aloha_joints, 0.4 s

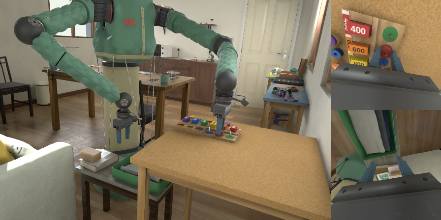R joints 72 45 -122 109 -123 54 45, 567 -224 641, 0 0 -100, 56 -83 0, 60. L joints 71 17 -89 57 77 -76 -103, 964 67 793, 0 0 -100, 57 -82 0, 29. Torso joints 758. Base. Camera 1693 -609 1151, -84 47 -28, 47 88 5
[1.239, 0.296, -1.555, 1.003, 1.338, -1.323, -1.804, 0.27, 1.257, 0.784, -2.138, 1.902, -2.148, 0.941, 0.780, 0.54, 0.758, 0.000, 0.000, 0.000]

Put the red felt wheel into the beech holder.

[1.235, 0.293, -1.555, 0.997, 1.336, -1.319, -1.807, 0.22, 1.257, 0.784, -2.138, 1.902, -2.148, 0.941, 0.780, 0.54, 0.758, 0.000, 0.000, 0.000]
